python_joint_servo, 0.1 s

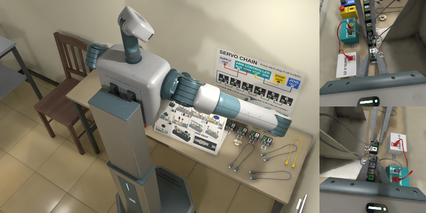R joints 42 59 -83 95 98 -40 -73, 467 -270 54, 0 57 -82, 100 0 0, 29. L joints 55 14 -103 88 62 -33 -11, 469 -153 54, -1 -61 -79, -100 1 1, 26. Torso joints 926. Base. Camera -663 -660 1528, 52 40 -75, 53 -84 -8
right.servo_j([0.731, 1.023, -1.451, 1.662, 1.716, -0.705, -1.268])
right.gripper.move(0.029)
left.servo_j([0.956, 0.246, -1.792, 1.541, 1.074, -0.582, -0.187])
left.gripper.move(0.026)
torso.move(0.926)
base.move(0.000, 0.000, 0.000)

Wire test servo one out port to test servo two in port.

right.servo_j([0.731, 1.023, -1.450, 1.660, 1.719, -0.707, -1.271])
left.servo_j([0.956, 0.245, -1.792, 1.541, 1.073, -0.583, -0.186])
left.gripper.move(0.029)
